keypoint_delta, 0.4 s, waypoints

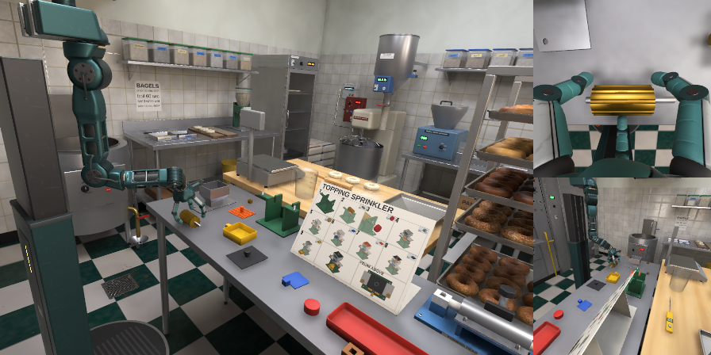R -294 590 1181, 22 95 21, 24 15 -96, 96, tips 0 -56 153, 49 28 153, -49 28 153. Base. Camera 634, 2 32 95, 100 -6 0

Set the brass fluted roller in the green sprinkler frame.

R502510501499499505501501496t500501500i499499500m501499500
